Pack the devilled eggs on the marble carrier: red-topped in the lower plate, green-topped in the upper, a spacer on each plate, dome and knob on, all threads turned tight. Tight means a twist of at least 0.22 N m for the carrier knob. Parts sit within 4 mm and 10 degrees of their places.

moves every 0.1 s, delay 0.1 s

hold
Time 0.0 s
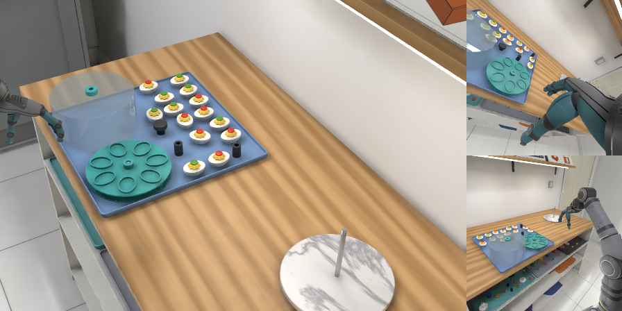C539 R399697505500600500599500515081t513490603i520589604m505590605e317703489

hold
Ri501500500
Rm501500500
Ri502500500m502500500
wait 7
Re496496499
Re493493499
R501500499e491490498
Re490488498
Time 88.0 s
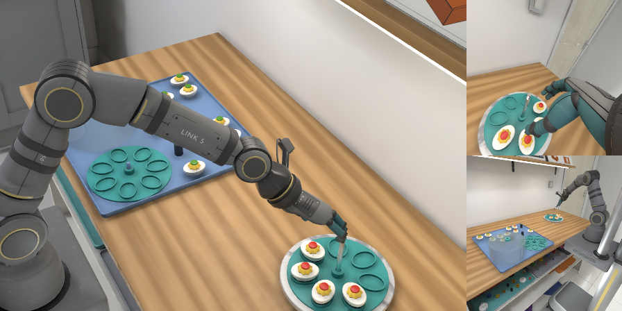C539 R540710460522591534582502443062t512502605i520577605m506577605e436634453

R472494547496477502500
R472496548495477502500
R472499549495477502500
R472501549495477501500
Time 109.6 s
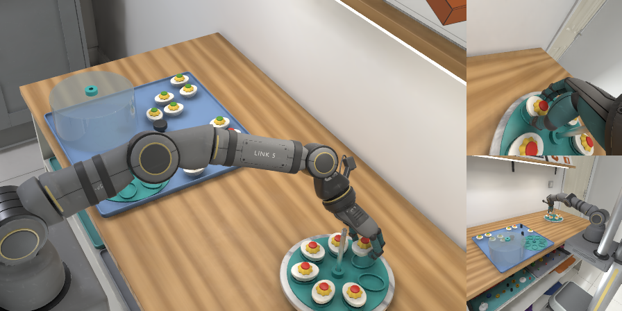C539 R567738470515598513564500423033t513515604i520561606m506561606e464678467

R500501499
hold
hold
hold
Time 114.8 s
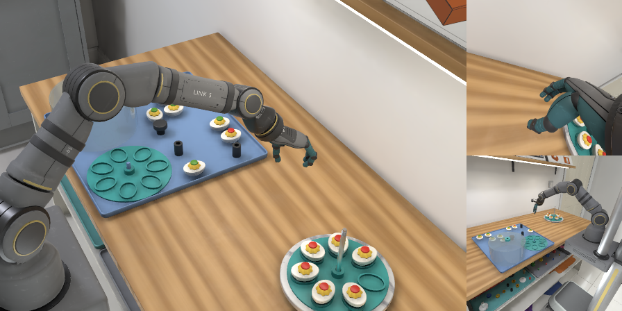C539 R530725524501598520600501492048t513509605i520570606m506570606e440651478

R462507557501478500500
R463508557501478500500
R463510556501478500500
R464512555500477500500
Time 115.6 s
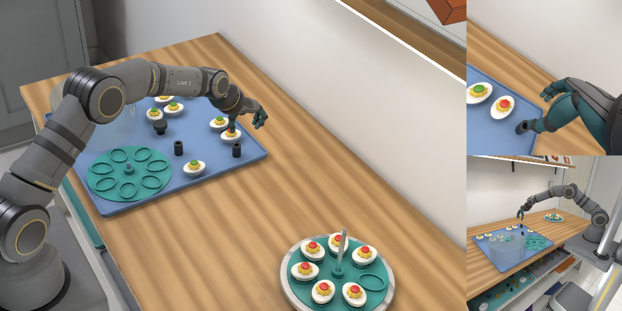C539 R505732563491598518590501543048t513509605i520570606m506570606e440658485

R484522524501486500500
R492515512501492500500
hold
R499502501
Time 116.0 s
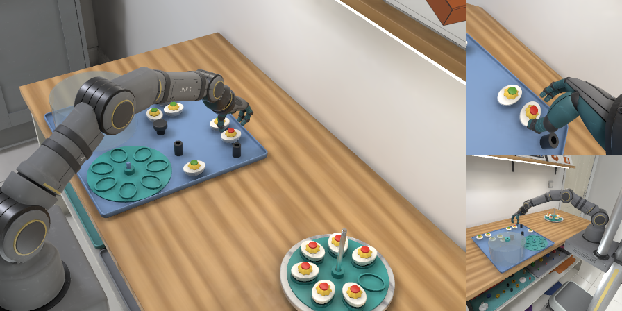C539 R498739573487598516581501559048t513509605i520570606m506570606e442665487

hold
hold
hold
R501502499t500495500i500505500m500505500
R501505499500499500500t500493500i500507500m500507500
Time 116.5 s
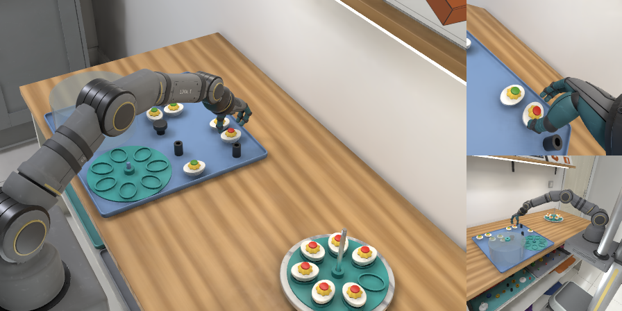C539 R498740573487598516580501560048t513509605i520570606m506570606e443666487

R501508499
R501509499
R501509499
R501508499
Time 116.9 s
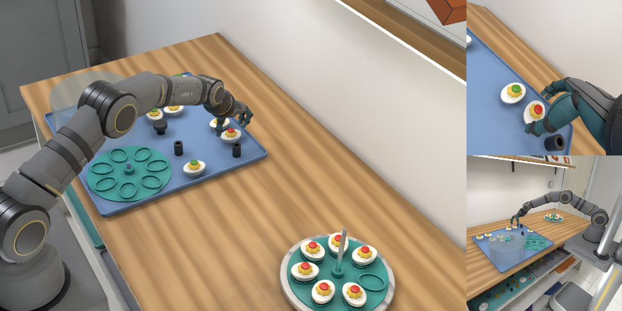C539 R498742573487598516579501561061t513503605i520576606m506577606e443667488

R500508499
R500508499
R500508499
R501508499
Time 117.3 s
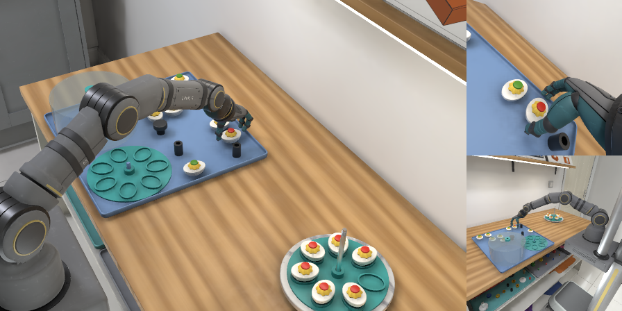C539 R498745573487598516579501561062t513502605i520577606m506577606e444669488

hold
hold
R500500500
hold
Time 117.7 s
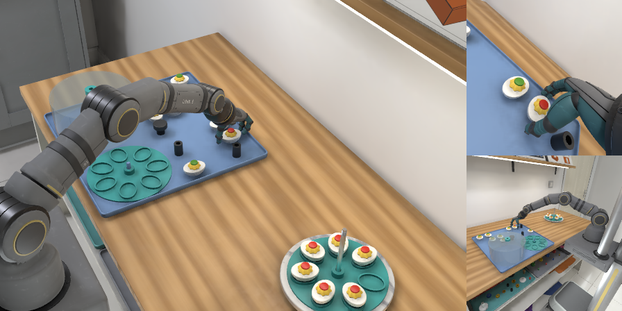C539 R498747573487598516579501561062t513502605i520577606m506577606e444670488

hold
R500500499
Rt500505500i500496500m500495500
Ri500491500
Rt500505500m500495500
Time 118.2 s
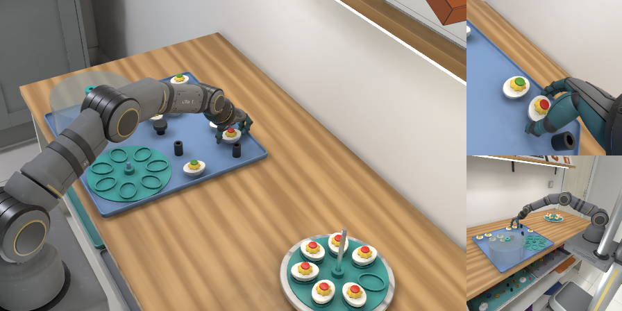C539 R498748573487598516579501561057t513504605i520574606m506574606e444670489

Rt500504500i500497500m500495500
Rt500504500i500498500m500495500
Rt500501500i500499500m500499500
Rt500502500i500497500m500499500
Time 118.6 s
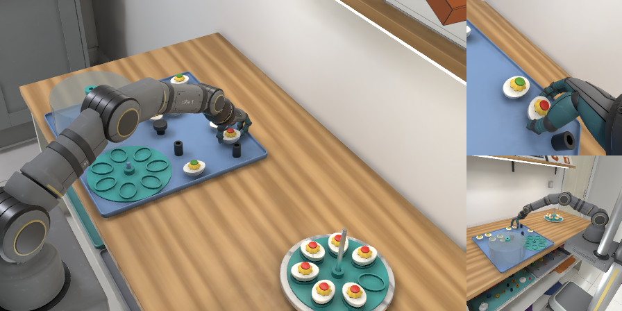C539 R498748573487598516579501561047t513508605i520568606m506569606e444670489

Rt500503500
R501496499
R500490499i499498500m500498500
R502481497501501500500t500503500
R504471494501502500500i500497500
R512466485500504500500m500499499
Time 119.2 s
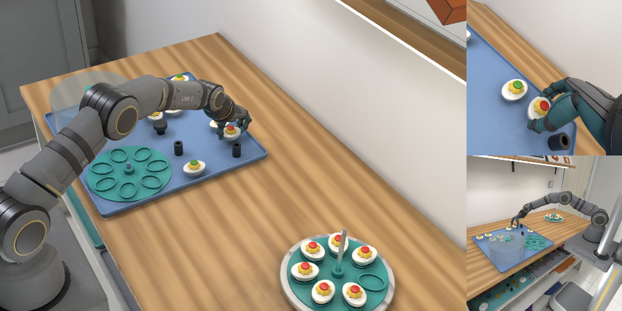C539 R498744573487598517580500560045t513509605i520567606m506568606e444668488

R521464472500508500500t500503500
R530467459500511500500m500498500
R536472451500512500500
R539478447500512500500
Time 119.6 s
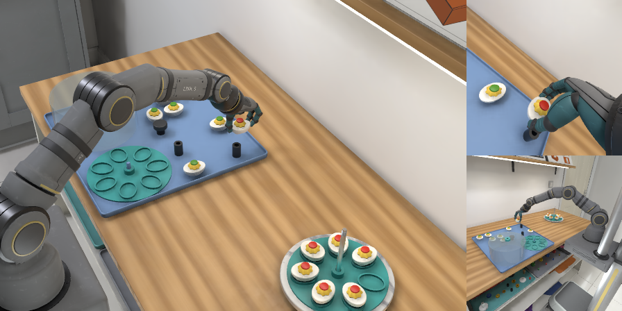C539 R506733563489598518585500553044t513510605i520566606m506567605e443660483

R540483446500512500500
R540486445500511500500e511486474
R540488444499511500500e512489474
R541490443499511500500
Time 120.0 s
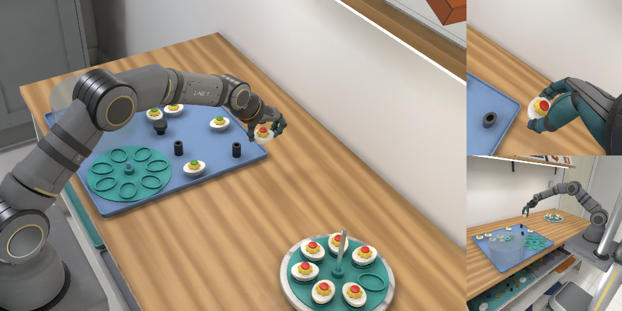C539 R519727545492598520591500540044t513510605i520566606m506566606e446653475

R540492443499511500500t500502500
R540494443500511500500
R539495443500511500500
R539496443500511500500
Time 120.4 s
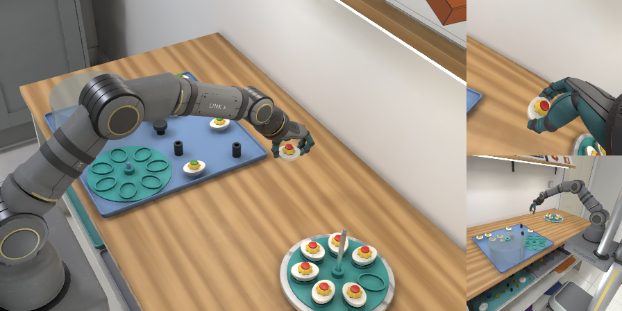C539 R533724526494598520596500528044t512509605i520566606m506566606e450651467

R539497442500511500500
R538499442500511500500
R538501442500512500500
R537502442500512500500
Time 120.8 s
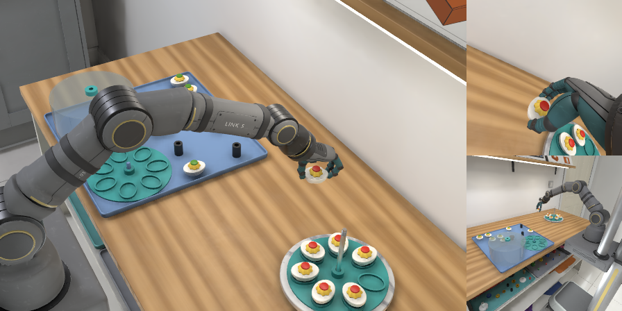C539 R546724507497598521599500516044t512509605i520566606m506566606e454652460

R537504441500512500500
R535505440500511500500
R534508440500511499500
R532510440500512499500
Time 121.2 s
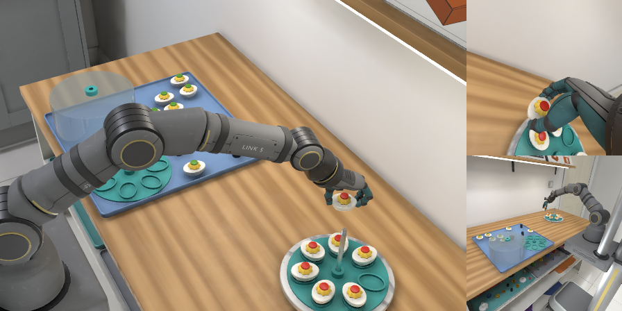C539 R559725487499598521600501502044t512509605i520566606m506566606e460656454

R530514439500512499500
R525518441499512500500
R518523444499512500500
R509525453500510500500
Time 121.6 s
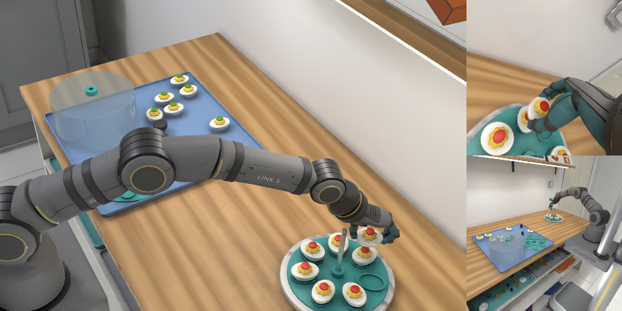C539 R568730467502598521599500488044t512509605i520566606m506566606e465664448

R500525465500508499500
R495520479
hold
R498504496
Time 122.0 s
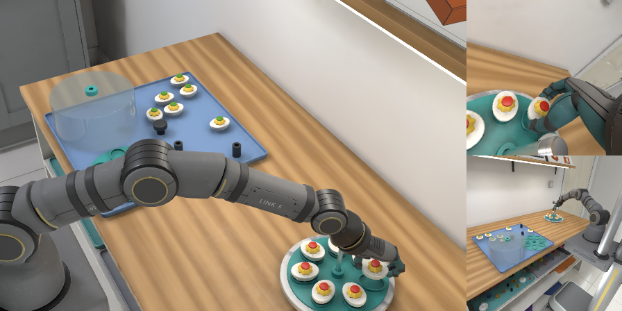C539 R569738455505598520598500480044t512509605i520566606m506566606e467666444

hold
hold
hold
R501503501499500502500
R501507502497500503500
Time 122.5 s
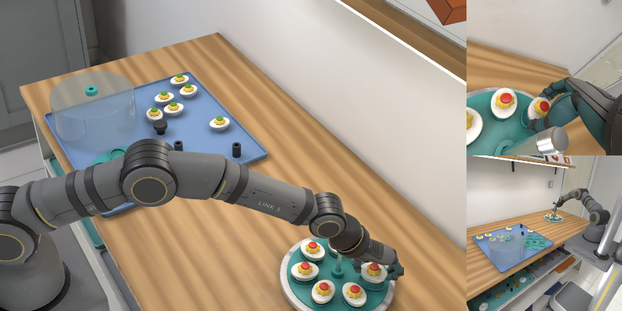C539 R569739455505598520598499479044t512509605i520566606m506566606e467666443

R501510502497500503500
R501510502498500502500
R500510500
R500508500
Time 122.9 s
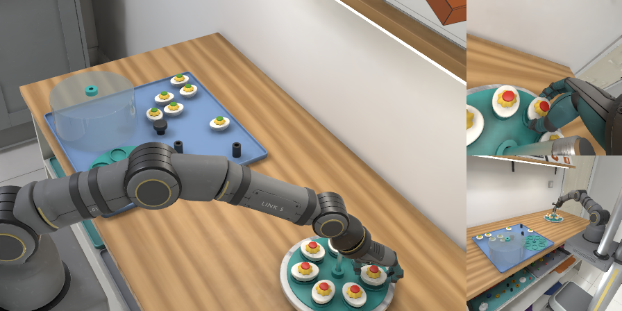C539 R569742455502598518598502479044t512509605i520566606m506566606e468669445

hold
hold
hold
hold
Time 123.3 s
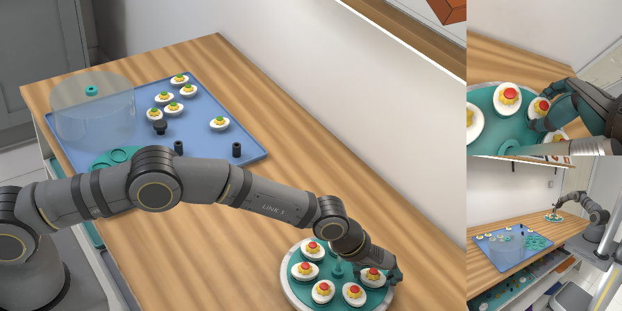C539 R569744455502598517598502479044t512509605i520566606m506566606e469671445

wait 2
R500499500
R500497500
R500496501
R500496501
R500498501
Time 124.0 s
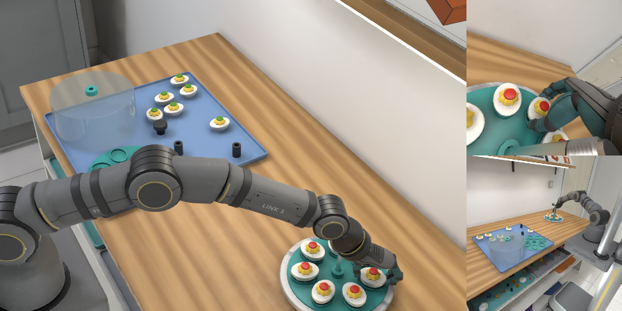C539 R569743455501598517598502479044t512509605i520566606m506567606e468670445

R500500501
R500502500
R500504500
hold
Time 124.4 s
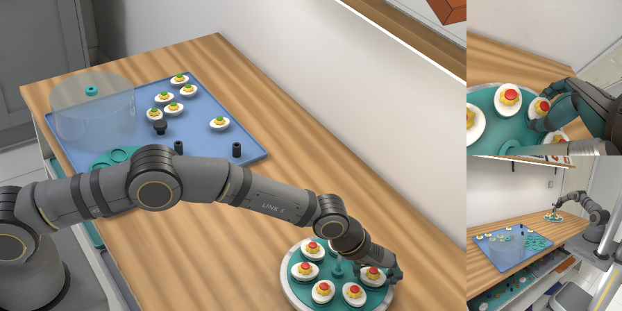C539 R569743456501598517598502479044t512509605i520566606m506567606e468670445

hold
hold
Rt500501500i500500499m500501500
Rt500498500i500504500m500505500
Rt500494500i500509500m500508500
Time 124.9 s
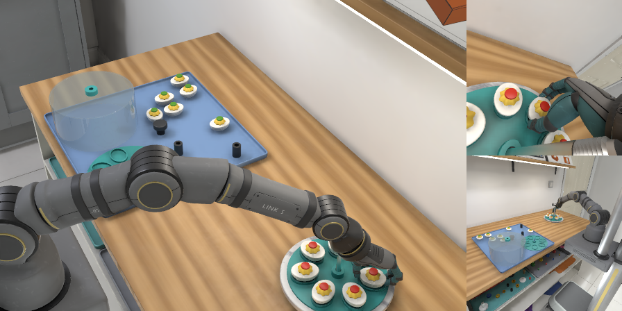C539 R569744456502598517598502479044t512509605i520566606m506567605e469671445

Rt500494500i500509500m499508500
Rt500495500i500507500
R500498500i500503500m500503500
R500494500
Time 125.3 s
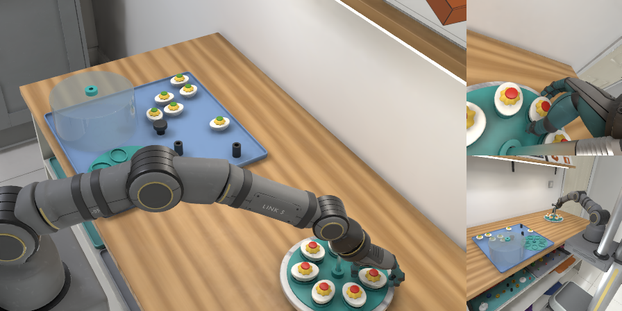C539 R569744456501598517598502479060t512503605i520576606m505575606e469671445

R501487500
R502479502
R504472507
R503468519501500500500
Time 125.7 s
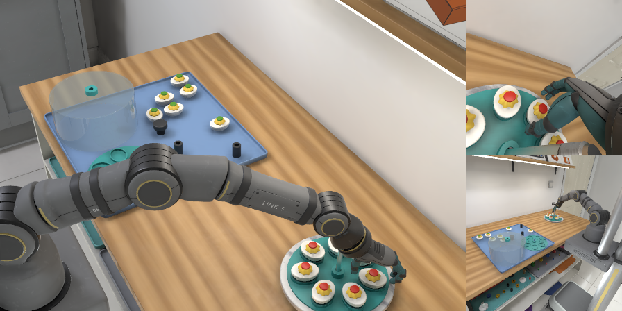C539 R569741456501598517598502479062t512502605i520577606m506576606e468670445

R499467533502500499500
R490470546503500499500
R481476554504500499500
R473482557504499499500
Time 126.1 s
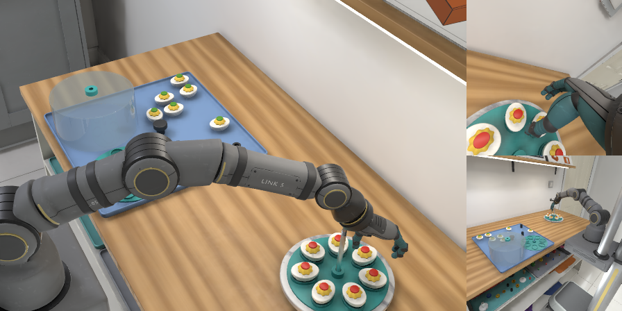C539 R569730465502598519598502480062t512502605i520577606m506576606e466666449

R468487557504499499500
R464491557504499499500
R462494556504500499500
R461497555504500500500
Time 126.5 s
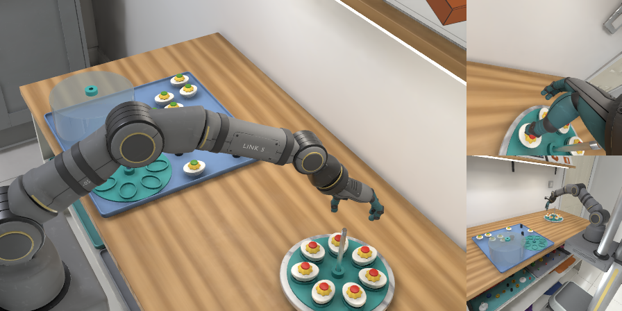C539 R559725485504597524598501480062t512502605i520577606m506576606e459656458

R460498555504500500500
R460500554504499500500
R459501554503499499500
R459503553503499499500
